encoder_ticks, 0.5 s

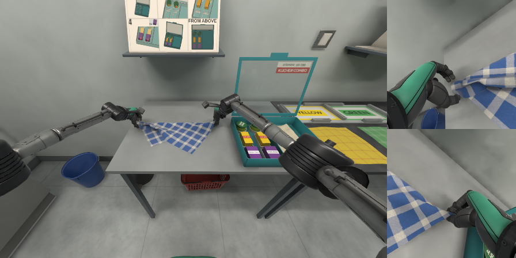R joints 75 13 -61 42 43 -54 29, 737 -130 27, 0 3 -100, 100 1 0, 0, tips 14 42 124, 24 49 125, 4 48 125, -10 43 56, -22 42 51. L joints 80 41 -85 58 53 -34 41, 735 320 32, 21 -1 -98, -97 -10 -21, 40, tips 15 -19 124, 24 -74 125, 6 -75 125, -10 -40 66, -21 -39 60. Torso joints 231. Base. Head 0 33. Camera 150 0 490, 76 0 -66, 0 -100 0
2902,2197,1355,2527,2537,1435,2375,0,14,42,124,24,49,125,4,48,125,-10,43,56,-22,42,51,2958,2519,1085,2710,2652,1664,2518,40,15,-19,124,24,-74,125,6,-75,125,-10,-40,66,-21,-39,60,231,0,0,2048,2049,2423

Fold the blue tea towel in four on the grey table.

2902,2197,1355,2527,2537,1436,2374,0,17,63,116,21,39,121,5,38,120,-11,43,56,-21,41,51,2994,2547,1103,2784,2657,1587,2521,40,15,-18,124,23,-75,125,7,-75,125,-10,-40,66,-21,-39,60,231,0,0,2048,2049,2423
